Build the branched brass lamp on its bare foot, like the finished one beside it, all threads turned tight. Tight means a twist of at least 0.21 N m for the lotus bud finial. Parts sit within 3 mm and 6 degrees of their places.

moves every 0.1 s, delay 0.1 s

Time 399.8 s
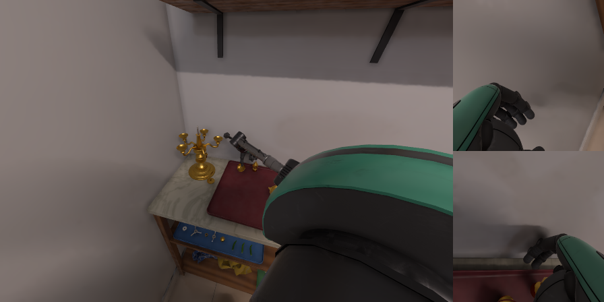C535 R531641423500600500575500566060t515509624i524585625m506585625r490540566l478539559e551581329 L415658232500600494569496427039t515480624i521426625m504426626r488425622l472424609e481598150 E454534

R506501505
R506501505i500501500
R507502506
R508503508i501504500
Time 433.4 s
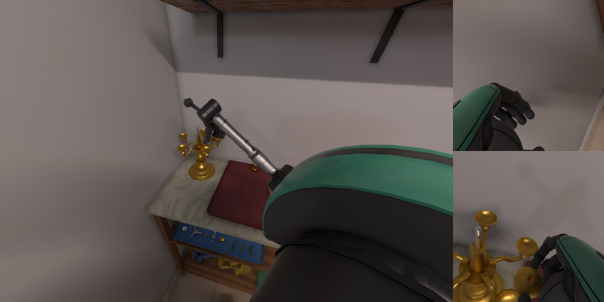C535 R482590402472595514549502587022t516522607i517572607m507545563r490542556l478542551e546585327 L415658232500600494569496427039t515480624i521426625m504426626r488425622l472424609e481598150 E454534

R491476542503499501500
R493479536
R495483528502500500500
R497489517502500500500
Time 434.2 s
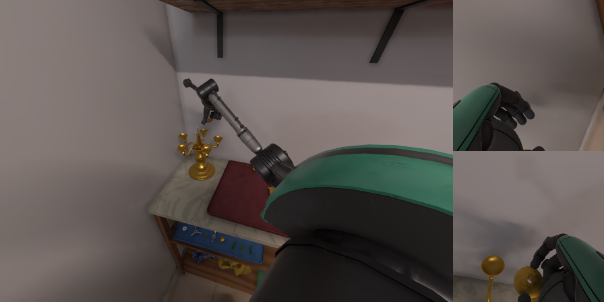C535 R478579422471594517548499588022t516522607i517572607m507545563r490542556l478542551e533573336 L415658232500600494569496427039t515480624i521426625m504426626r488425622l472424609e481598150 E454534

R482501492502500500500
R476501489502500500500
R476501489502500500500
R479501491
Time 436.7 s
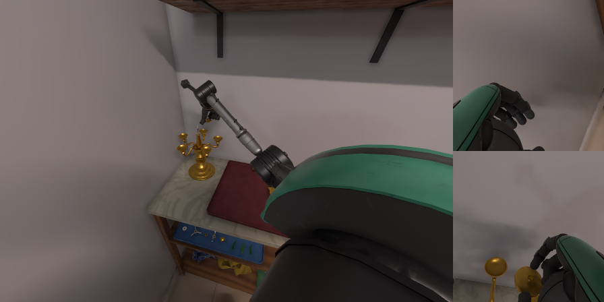C535 R477579421471593520548496588020t517523606i516572609m507545563r490543556l478542551e534574335 L415658232500600494569496427039t515480624i521426625m504426626r488425622l472424609e481598150 E454534

hold
hold
R491501495501500500500
R482502491502500500500
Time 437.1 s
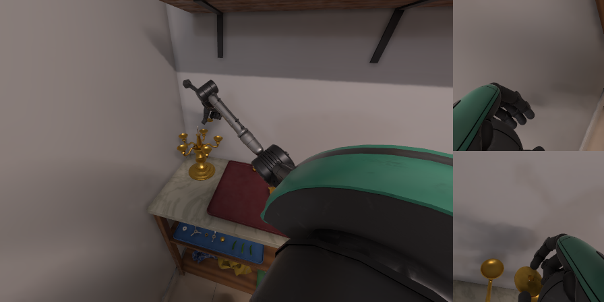C535 R479579422471594520548496588020t517523606i516572609m507545563r490543556l478542551e534574335 L415658232500600494569496427039t515480624i521426625m504426626r488425622l472424609e481599150 E454534

R476503488503500500500
R475502488503500500500
R478502489502500500500t500513497i504483491
R483502491
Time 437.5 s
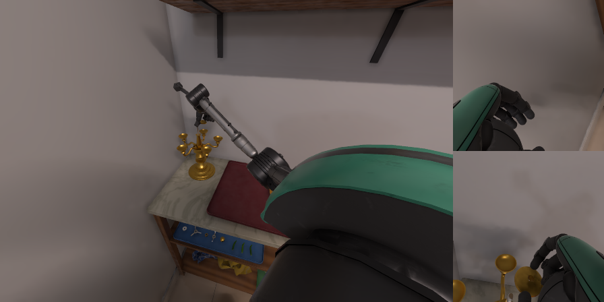C535 R470580418471593523548493588020t517523606i516572609m507545563r490543556l478542551e530575334 L415658232500600494569496427039t515480624i521426625m504426626r488425622l472424609e481599150 E454534

R491503495501500500500
R497504499
R500505500
R501505500
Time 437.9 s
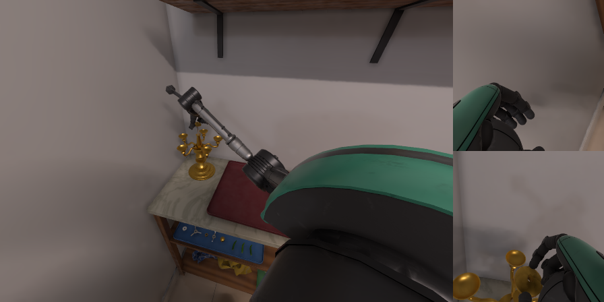C535 R465581416472593525548491587020t516523606i518572609m507545563r490543556l478542551e527576333 L415658232500600494569496427039t515480624i521426625m504426626r488425622l472424609e481599150 E454534

R500506500
R500507500e504501500
R499505500
hold
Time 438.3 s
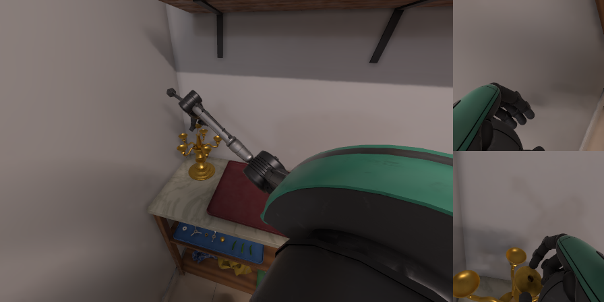C535 R465584416472593525548491587020t516523606i518572609m507545563r490543556l478542551e528577333 L415658232500600494569496427039t515480624i521426625m504426626r488425622l472424609e481599150 E454534

hold
hold
R500492500
R502485501
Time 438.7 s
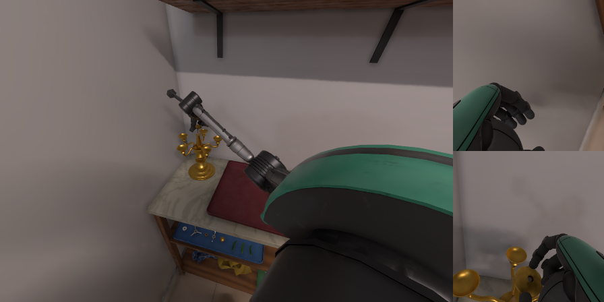C535 R465584416472593525548491587020t516523606i518572609m507545563r490543556l478542551e529577333 L415658232500600494569496427039t515480624i521426625m504426626r488425622l472424609e481599150 E454534

R509485506
R517491511
R523495515
R525498516
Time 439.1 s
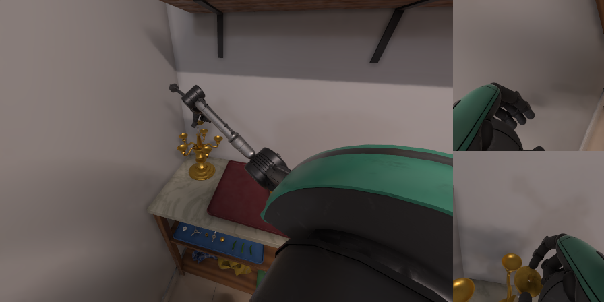C535 R469580418471593525548491587020t516523606i518572609m507545563r490543556l478542551e530575334 L415658232500600494569496427039t515480624i521426625m504426626r488425622l472424609e482599150 E454534

R523498515
R519499512
R511499507
R504499502t502513497
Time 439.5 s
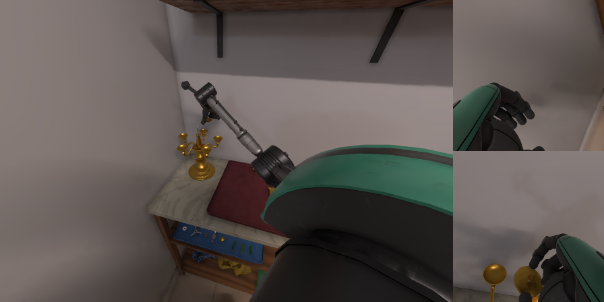C535 R478579424471593525548492588020t516523606i518572609m507545563r490543556l478542551e534574335 L415658232500600494569496427039t515480624i521426625m504426626r488425622l472424609e481598150 E454534

hold
hold
R490500493
R481501487499500500500
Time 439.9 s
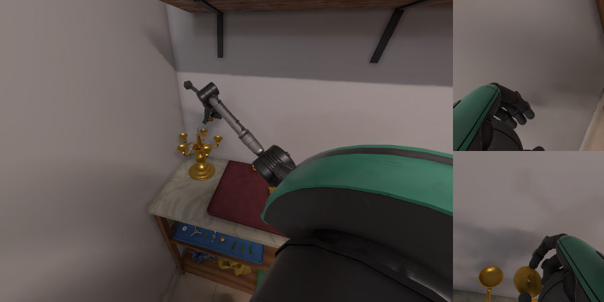C535 R479579425471593525548491587021t516523606i518572609m507545563r490543556l478542551e535574335 L415658232500600494569496427039t515480624i521426625m504426626r488425622l472424609e481599150 E454534

R475501483
R475501483498500500500e488500499
R478501485
R483501489t503513496i501483490
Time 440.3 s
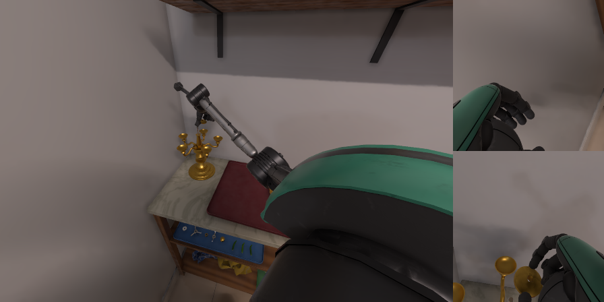C535 R470580419471593523548493588021t516523606i518572609m507545563r490543556l478542551e530575334 L415658232500600494569496427039t515480624i521426625m504426626r488425622l472424609e481599150 E454534

R490502493499500500500
R497504498
R500505500
R500506500
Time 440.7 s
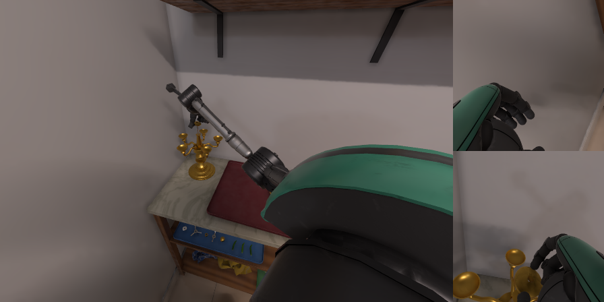C535 R465581416472593522548494588021t518522606i517572608m507545563r490543556l478542551e527575334 L415657232500600494569496427039t515480624i521426625m504426626r488425622l472424609e481598150 E454534

R500506499
R500507499
R499506500
hold
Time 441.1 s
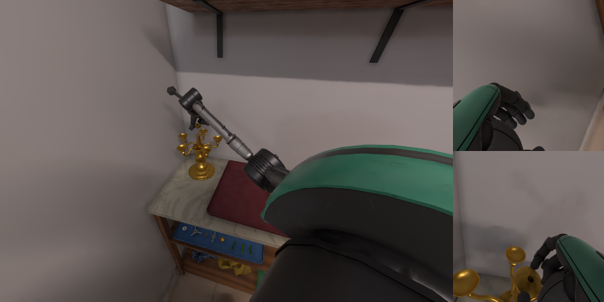C535 R465583416472593522548494588021t518522606i517572608m507545563r490543556l478542551e528576333 L415657232500600494569496427039t515480624i521426625m504426626r488425622l472424609e481598150 E454534

hold
hold
R499492499
R501486500t500514497
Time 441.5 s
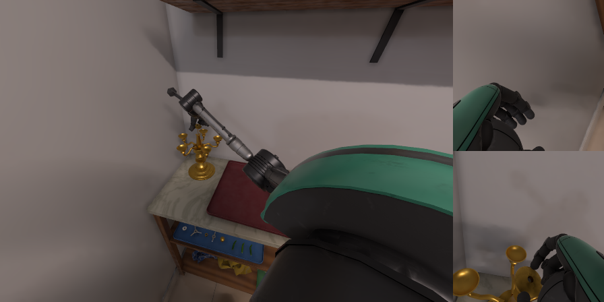C535 R465584416472593522548494588021t518522606i517572608m507545563r490543556l478542551e528576333 L415657232500600494569496427039t515480624i521426625m504426626r488425622l472424609e481598150 E454534

R507485505
R516489509
R523494512
R525497514
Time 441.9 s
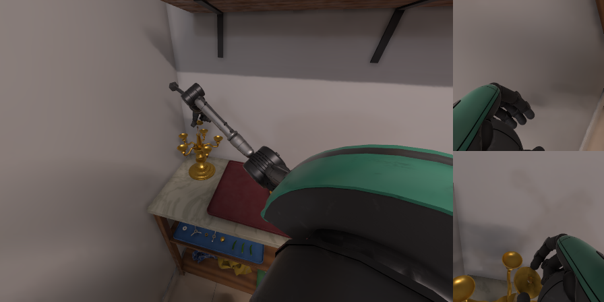C535 R469579418472593522548494588021t518522607i517571608m507545563r490543556l478542551e529574335 L415658232500600494569496427039t515480624i521426625m504426626r488425622l472424609e482598150 E454534

R523499514
R519499511
R511498506
hold
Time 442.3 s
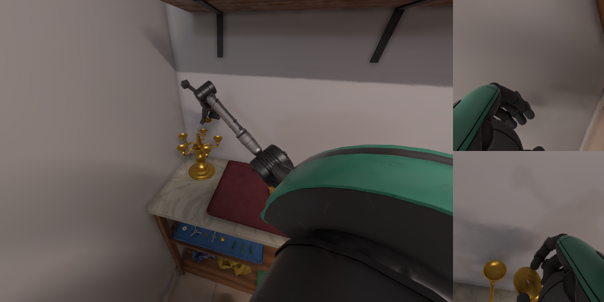C535 R478579423471593522548494588021t518522607i517571607m507545563r490543556l478542551e533573335 L415657232500600494569496427039t515480624i521426625m504426626r488425622l472424609e481598150 E454534

hold
hold
R491501494499500499500
R482502489498500498500t500515495i503485493
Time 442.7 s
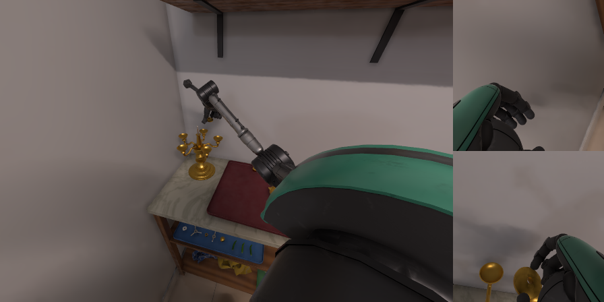C535 R479578424472593522548494588022t518521607i517571607m507545563r490543556l478542551e534573335 L415657232500600494569496427039t515480624i521426625m504426626r488425622l472424609e481598150 E454534

R477502486497500498500
R476502486497500498500
R479501488498500498500e487495500
R484501490498500498500
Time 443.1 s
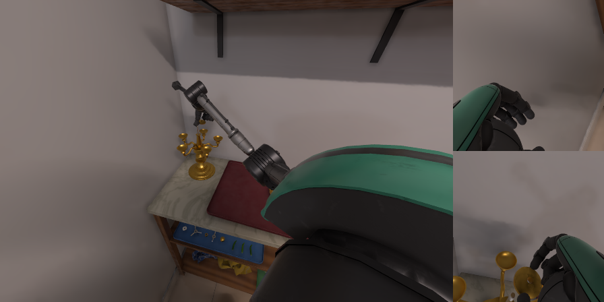C535 R469580418474595518547496588022t517522607i517571608m507545563r490543556l478542551e528573335 L415657232500600494569496427039t515480624i521426625m504426626r488425622l472424609e482599150 E454534

R491502495
R497505498
R500505500
R501505500
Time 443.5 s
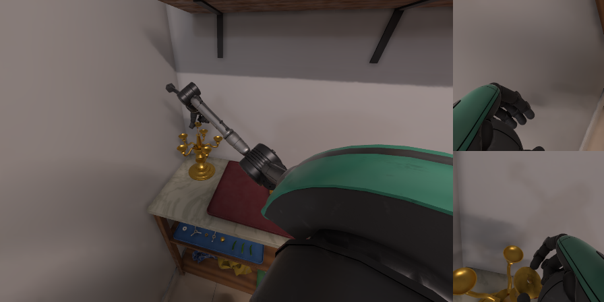C535 R466581416476596517548497588022t517522607i517571608m507545563r490543556l478542551e525572335 L415658232500600494569496427039t515480624i521426625m504426626r488425622l472424609e481599150 E454534

R501506500
R500507500
hold
hold
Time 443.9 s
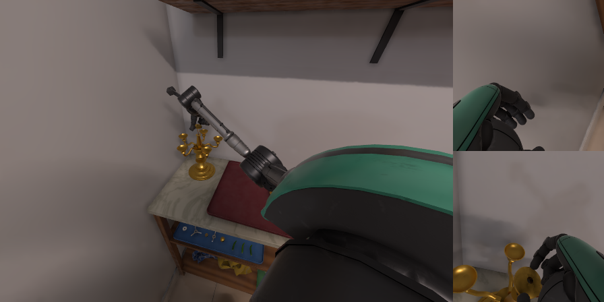C535 R466584416476596517547497588022t517522607i517571608m507545563r490543556l478542551e526574334 L415658232500600494569496427039t515480624i521426625m504426626r488425622l472424609e481599150 E454534

hold
hold
R501499499
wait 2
R502493499
R503487500
R509485503
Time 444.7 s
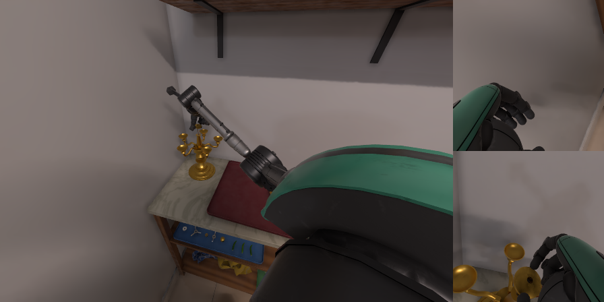C535 R466583416476596517547497588022t517522607i517571608m507545563r490543556l478542551e526574334 L415658232500600494569496427039t515480624i521426625m504426626r488425622l472424609e481599150 E454534

R516488506
R522494509
R524498511
R522498510
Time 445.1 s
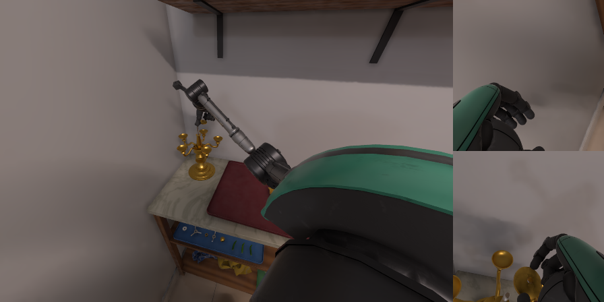C535 R473579419476596517548497588022t517522607i517571608m507545563r490543556l478542551e528572336 L415658232500600494569496427039t515480624i521426625m504426626r488425622l472424609e481599150 E454534

R518498508
R510499504
hold
hold
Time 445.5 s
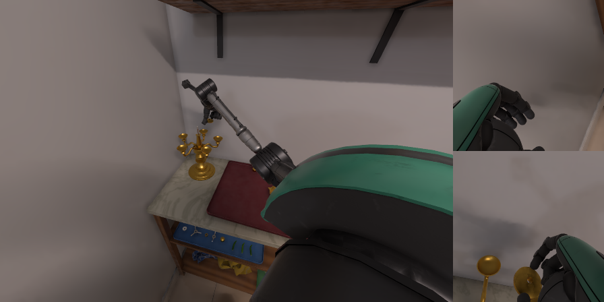C535 R479579422475595517547497588022t517522607i517571608m507545563r490543556l478542551e533572336 L415658232500600494569496427039t515480624i521426625m504426626r488425622l472424609e481599150 E454534

R500499500
R499499499
R491500496500500501500
R482501493
R476502491500500501500
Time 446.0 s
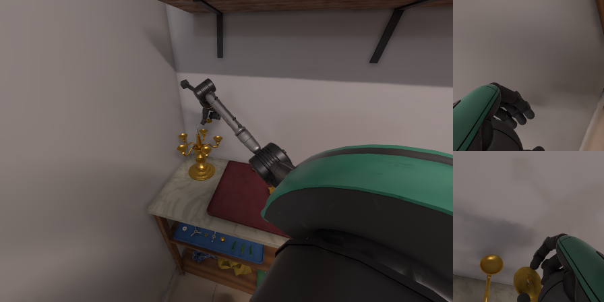C535 R478579421475595517547497588022t517522607i517571608m507545563r490543556l478542551e532572336 L415658232500600494569496427039t515480624i521426625m504426626r488425622l472424609e481599150 E454534

R474502490501500501500
R477501491501500501500
R483501493
R491502496500500501500
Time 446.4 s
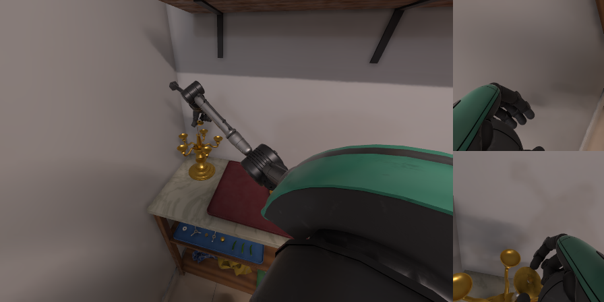C535 R467580417474595517548497588022t517522607i517571608m507545563r490543556l478542551e526573335 L415658232500600494569496427039t515480624i521426625m504426626r488425622l472424609e482599150 E454534

R497504498
R500505499t499515494
R500506500
R500506500
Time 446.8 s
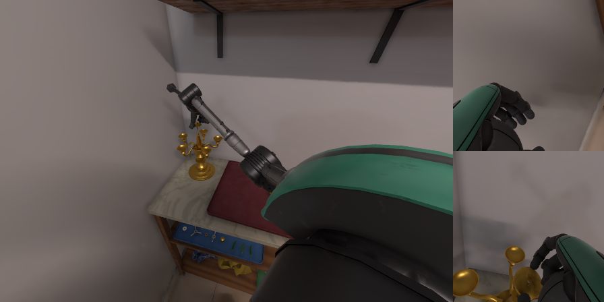C535 R465582416473595517548497588022t517522607i517571608m507545563r490543556l478542551e525574334 L415658232500600494569496427039t515480624i521426625m504426626r488425622l472424609e481599150 E454534

R500507500
hold
R500502500
hold
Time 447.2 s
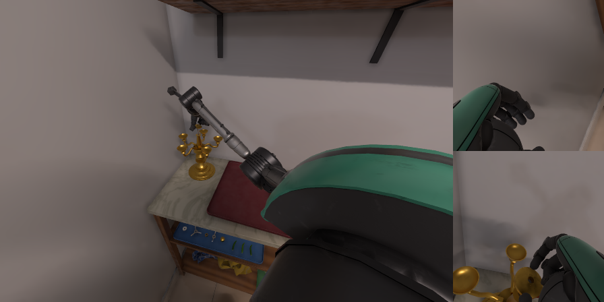C535 R465584416473595517548497588021t516522606i517572608m507545563r490543556l478542551e525575334 L415658232500600494569496427039t515480624i521426625m504426626r488425622l472424609e481599150 E454534

hold
R501492500e502495503
R502486501t501515496
R509486504
